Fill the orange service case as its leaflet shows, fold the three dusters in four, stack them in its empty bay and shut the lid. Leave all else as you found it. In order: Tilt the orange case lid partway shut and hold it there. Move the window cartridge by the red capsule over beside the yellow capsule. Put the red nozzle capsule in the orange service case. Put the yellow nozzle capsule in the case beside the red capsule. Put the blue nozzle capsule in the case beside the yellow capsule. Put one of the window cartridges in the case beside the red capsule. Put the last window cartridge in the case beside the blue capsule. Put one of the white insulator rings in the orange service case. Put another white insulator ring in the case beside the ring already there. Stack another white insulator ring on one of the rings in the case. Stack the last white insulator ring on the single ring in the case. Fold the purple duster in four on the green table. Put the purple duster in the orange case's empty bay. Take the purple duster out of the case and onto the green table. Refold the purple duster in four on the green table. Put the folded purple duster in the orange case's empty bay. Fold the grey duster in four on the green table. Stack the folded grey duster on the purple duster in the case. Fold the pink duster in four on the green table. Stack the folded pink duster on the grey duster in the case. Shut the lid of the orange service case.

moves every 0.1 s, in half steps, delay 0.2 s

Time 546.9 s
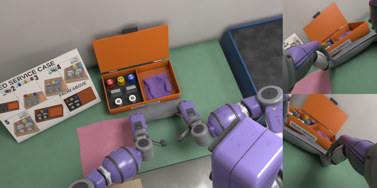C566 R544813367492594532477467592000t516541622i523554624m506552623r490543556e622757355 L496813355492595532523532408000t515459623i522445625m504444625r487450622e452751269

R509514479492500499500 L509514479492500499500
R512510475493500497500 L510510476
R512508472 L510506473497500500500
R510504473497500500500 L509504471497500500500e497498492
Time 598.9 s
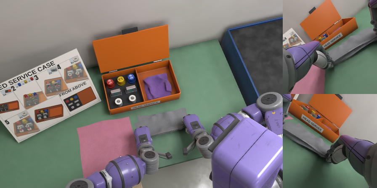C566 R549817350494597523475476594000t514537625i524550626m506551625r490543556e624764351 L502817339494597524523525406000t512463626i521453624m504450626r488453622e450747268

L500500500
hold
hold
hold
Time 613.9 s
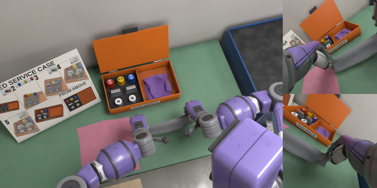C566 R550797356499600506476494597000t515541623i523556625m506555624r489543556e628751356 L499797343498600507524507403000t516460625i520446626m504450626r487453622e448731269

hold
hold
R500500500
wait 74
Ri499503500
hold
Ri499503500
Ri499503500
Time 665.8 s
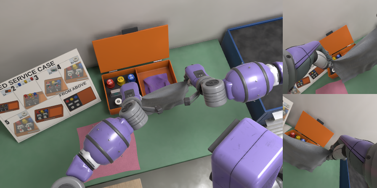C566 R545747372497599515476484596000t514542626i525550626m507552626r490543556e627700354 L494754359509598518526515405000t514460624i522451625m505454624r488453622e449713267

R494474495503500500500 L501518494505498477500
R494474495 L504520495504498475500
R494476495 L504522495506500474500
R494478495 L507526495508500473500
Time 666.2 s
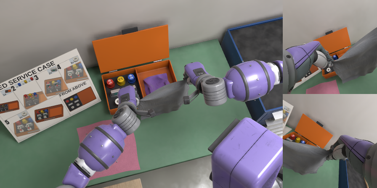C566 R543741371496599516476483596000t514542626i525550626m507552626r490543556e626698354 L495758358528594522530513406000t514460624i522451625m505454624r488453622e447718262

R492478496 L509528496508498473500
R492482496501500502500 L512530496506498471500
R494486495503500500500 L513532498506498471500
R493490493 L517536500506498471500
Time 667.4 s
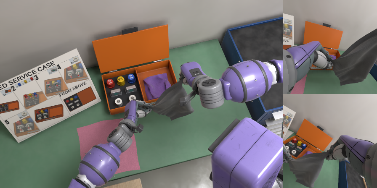C566 R539736368496598518476481595000t514542626i525550626m507552626r490543556e621694353 L509777358573559534539505408000t514460624i522451625m505454624r488453622e446738255

R495498496501500502500 L524522503505498479500
R495500496 L524522503503498480500
R495500496e496494498 L521518502505498482500
Re497490495 L521516502504500485500
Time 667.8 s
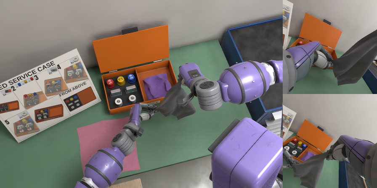C566 R538736367495598519476480595000t514542626i525550626m507552626r490543556e620694353 L514782358581546536540502408000t514460624i522451625m505454624r488453622e448748255

R498498497 L517512503504500488500
hold
L503502500502498496500
hold
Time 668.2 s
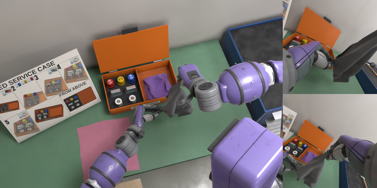C566 R537736366495598519476480595000t514542626i525550626m507552626r490543556e619693352 L518784359585538537540500408000t514460624i522451625m505454624r488453622e450755255

L500502500500500500500
hold
hold
hold
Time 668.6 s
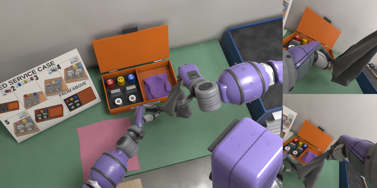C566 R537736366495598519476480595000t514542626i525550626m507552626r490543556e619693352 L518784359585537538541500409000t514460624i522451625m505454624r488453622e450756255

hold
hold
Lt503488496i499507498m500498500r499496500
Lt502503499i500492501m499488502r499486501
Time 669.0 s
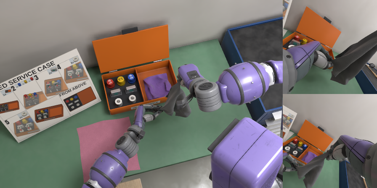C566 R537736366495598519476480595000t514542626i525550626m507552626r490543556e619693352 L518784359585537538541500409000t514460624i522451625m505454624r488453622e450756255

Lt501518500i500478501m499479502r499477500
Lt501522500m500478501r500478500
Lt500519500i499482499r501486499
Lt500508500m500490499r501493499
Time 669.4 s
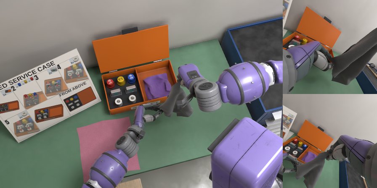C566 R537736366495598519476480595000t514542626i525550626m507552626r490543556e619693352 L517784359585538538541500409029t515476624i522431626m504433626r487429622e450756254

Li499496499m500494500
Li500499500
hold
hold
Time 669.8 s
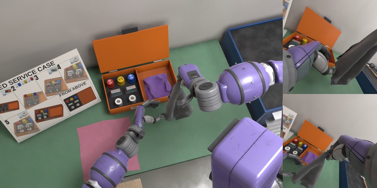C566 R537736366495598519476480595000t514542626i525550626m507552626r490543556e619693352 L517784359585537538541500409040t515481624i521425625m504426625r488425621e450756254

hold
hold
hold
hold
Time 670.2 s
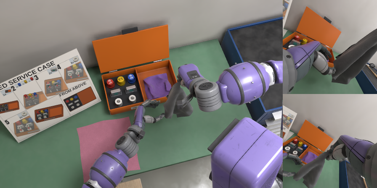C566 R537736366495598519476480595000t514542626i525550626m507552626r490543556e619693352 L517784359585537538541500409040t515481624i521425625m504426625r488425621e450756254

hold
hold
L495500496
L488500494
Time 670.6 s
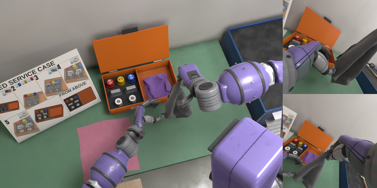C566 R537736366495598519476480595000t514542626i525550626m507552626r490543556e619693352 L517784359585537538541500409040t515481624i521425625m504426625r488425621e450756254

L479500488
L468500483
L462500478
L459500477
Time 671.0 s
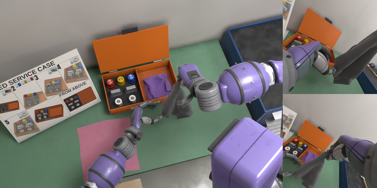C566 R537736366495598519476480595000t514542626i525550626m507552626r490543556e619693352 L513784357585538538541500409040t515481624i521425625m504426625r488425621e449753251

L462500478
L470500482
L482500488
L492500496
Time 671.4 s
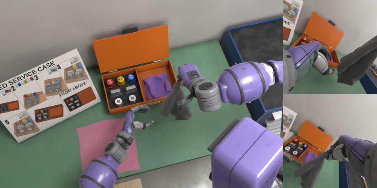C566 R537736366495598519476480595000t514542626i525550626m507552626r490543556e619693352 L505784352585537538541500409040t515481624i521425625m504426625r488425621e447747246

hold
L500500500
hold
hold
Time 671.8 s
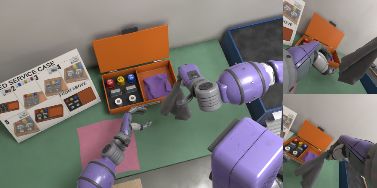C566 R537736366495598519476480595000t514542626i525550626m507552626r490543556e619693352 L504784352585537538541500409040t515481624i521425625m504426625r488425621e447746245

hold
hold
hold
hold
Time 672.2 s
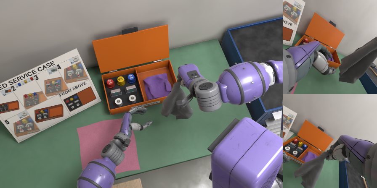C566 R537736366495598519476480595000t514542626i525550626m507552626r490543556e619693352 L504784352585537538541500409040t515481624i521425625m504426625r488425621e447746245

hold
hold
hold
hold
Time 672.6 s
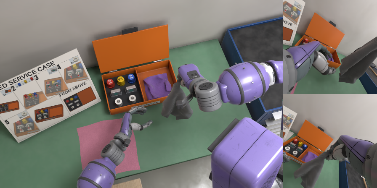C566 R537736366495598519476480595000t514542626i525550626m507552626r490543556e619693352 L504784352585537538541500409040t515481624i521425625m504426625r488425621e447746245

hold
hold
hold
hold
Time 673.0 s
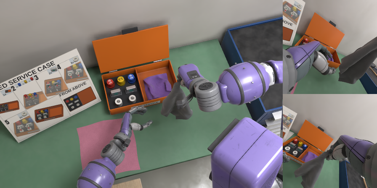C566 R537736366495598519476480595000t514542626i525550626m507552626r490543556e619693352 L504784352585537538541500409040t515481624i521425625m504426625r488425621e447746245

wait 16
R500500500502494499500 L503498500500502500500t500495500i500505500m500505500r500505500
R500500503502486499500 L506496501500504500500
R500500503500478500500 L507494503501506502500t500498500i500501500m500501500
R501500502500476500500t503522492 L508494501503506500500t500493499i500503499m500501499
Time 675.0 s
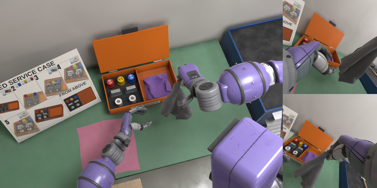C566 R537736367495598520470480593000t514542626i525550626m507552626r490543556e621693353 L505783352585538536539501408032t515477624i521430625m504430625r488429621e447745246

R502500503501474502500 L508494501503508500500t500499500i500502500m500501500
R501498504501472502500 L510494500503508500500t500493499i500505500m500503500
R501498504500468500500 L510492503504508502500t501490498i500507499m500504500
R501500504500466500500 L511494502502508503500t500502500i500499500m500500501
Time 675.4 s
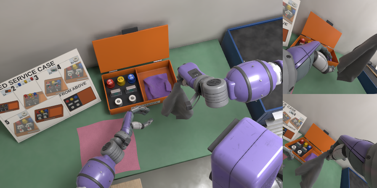C566 R537736367491598519455479587000t514542626i525550626m507552626r490543556e627697353 L507782352587537533534503406027t515474624i521432625m504431625r488430621e446743248

R501500504498466501500 L511492502504510502500m500499500
R499500506498464501500 L511490502504510502500
R499500506500462500500 L511490502503510500500
R501502504500462500500e531516495 L513490501503510500500
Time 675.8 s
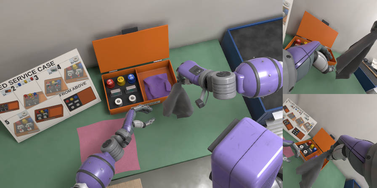C566 R537736368486598515432480570000t513542626i525550626m507552626r490543556e635702353 L509780352588538528527506404029t515475624i521431625m504431625r488430621e446740251

R501500504500462500500 L514492502504510502500
R501500504500464500500 L512492504504510502500
R499502506498466501500 L511492502503510500500
R499500506498466501500 L511490502504510502500
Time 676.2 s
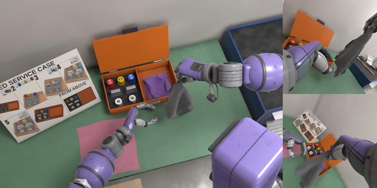C566 R537736369483598511415480549000t513542626i525549625m507552626r490543556e640705352 L512778352590538522520509402029t515475624i521431625m504431625r488430621e446737255

R499500506500468500500 L510492503504508502500
R499498506501470502500 L510492503501508502500e500498510
R501500504500472500500 L508492501501508502500e501498509
R500500503500474500500 L508494501503506500500e501496509
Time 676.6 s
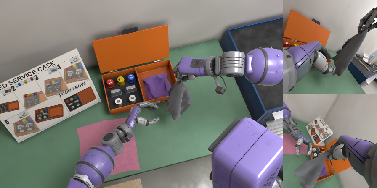C566 R536736370480598506406479528000t513542626i525549625m507553626r490543556e641710353 L514777352591539517514510401029t515475624i521431625m504431625r488430621e446736257

R498498501500478500500 L508492501503506500500e501494509
R500504503500482500500 L507498500501506502500e500498507
R500500503500488500500 Le501498504
hold
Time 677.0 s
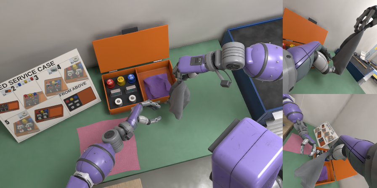C566 R536736370480598504403479515000t513542626i525549625m507553626r490543556e641712354 L516776353591539514510512401029t515475624i521431625m504431625r488430621e446735259

L500500500
hold
hold
hold
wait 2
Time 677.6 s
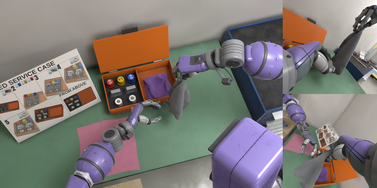C566 R536736370480598503403480513000t513542626i525549625m507553626r490543556e640712354 L516776353591539514509512401029t515475624i521431625m504431625r488430621e446735259

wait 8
R500500497500496500500 L500500503499502498500
R502500496500488500500 L499498506499504498500
R503500493500484500500 L499498506499506498500
R503500493500480500500 L500498507499508498500
R501498492500478500500 L500498507499510498500
R501500492500476500500 L501498509497510500500
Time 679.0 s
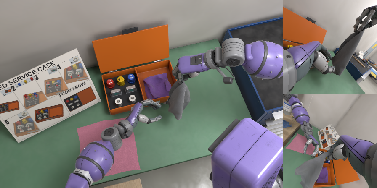C566 R537736369480598501402480505000t513542626i525549625m507553626r490543556e640714355 L516775353592538510506511401029t515475624i521431625m504431625r488430621e446734262

R501500492500476500500 L501498509497510500500
R503500490500474500500 L504498509497512500500
R503500490500474500500 L501498509499512498500
R501500492500476500500e486502505 L501498509499510498500
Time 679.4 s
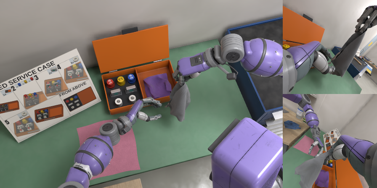C566 R537736367480598498403480488000t513542626i525549625m507553626r490543556e637716356 L516775355593538503499510400029t515475624i521431625m504431625r488430621e447732267

R501500492499478498500 L501498509498508497500
R501500492499480498500 L503498508497508500500
R503502493500482500500 L500498507497508500500
R502500496500486500500 L499498506499506498500
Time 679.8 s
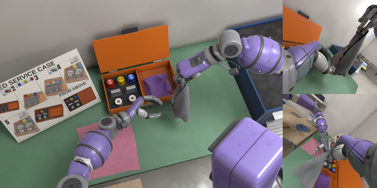C566 R538736365481598494406480471000t513542626i525549625m507553626r490543556e635717357 L517774356593536495492508401029t515475624i521431625m504431625r488430621e449731271

R500500497500492500500
hold
hold
hold
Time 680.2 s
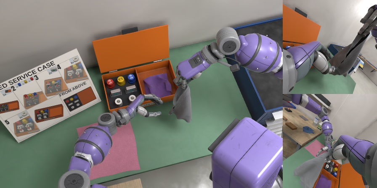C566 R538736364481598493409480463000t513542626i525549625m507553626r490543556e633718357 L517774357593536492488508401029t515475624i521431625m504431625r488430621e449731273

hold
hold
hold
hold
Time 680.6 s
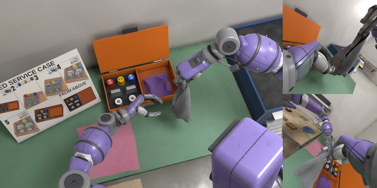C566 R538736364481598493409480463000t513542626i525549625m507553626r490543556e633718357 L517774357593536492488508401029t515475624i521431625m504431625r488430621e449731273

hold
hold
hold
hold
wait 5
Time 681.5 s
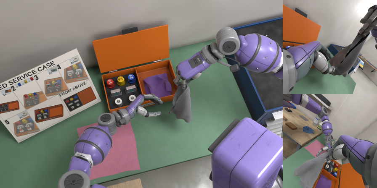C566 R538736364481598493409480463000t513542626i525549625m507553626r490543556e633718357 L517774357593536492488508401029t515475624i521431625m504431625r488430621e449731273

hold
R504500502497500510500
R510500503492500520500
R512502504490500524500
R511502502491500521500
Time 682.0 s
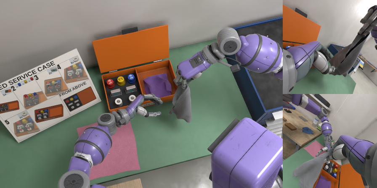C566 R538736364475596490411473464000t513542626i525549625m507553626r490543556e636721357 L517774357593536492488508401029t515475624i521431625m504431625r488430621e449731273

R510502503491500521500
R510502503491498521500
R511502505490498524500
R511502502490500524500e526528489
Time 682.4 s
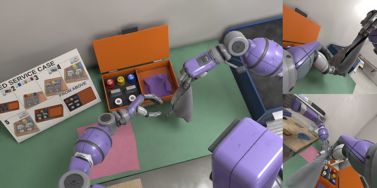C566 R540736365460590484417456466000t513542626i525549625m507553626r490543556e642728355 L517774357593536492488508401029t515475624i521431625m504431625r488430621e449731273

R511504502489500522500
R510502503491500521500
R509502506492500523500
R510504503492500523500
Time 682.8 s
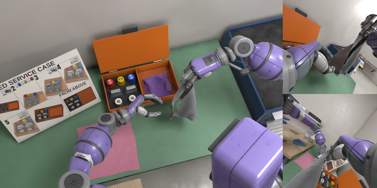C566 R542736365445581478425441470000t513542626i525548625m507553626r490543556e646734353 L517774357593536492488508401029t515475624i521431625m504431625r488430621e449731273

R510504503491500521500
R510502503491500521500e506544488
R506502501493500515500
hold
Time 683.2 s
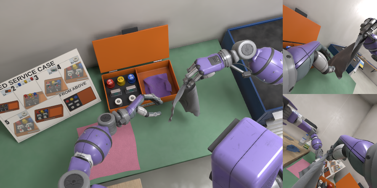C566 R544736366432568473437427474000t513542626i524548625m507553626r490543556e649742350 L517774357593536492488508401029t515475624i521431625m504431625r488430621e449731273

hold
hold
hold
hold
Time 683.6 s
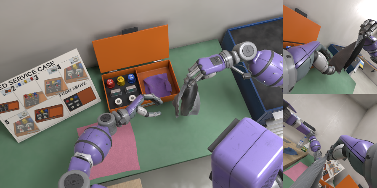C566 R543736366431567473438426475000t513542626i524548625m507553626r490543556e649744350 L517774357593536492488508401029t515475624i521431625m504431625r488430621e449731273

hold
hold
hold
hold
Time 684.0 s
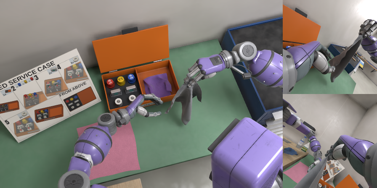C566 R543736366431567473438426475000t513542626i524548625m507553626r490543556e649744350 L517774357593536492488508401029t515475624i521431625m504431625r488430621e449731273

hold
hold
hold
hold
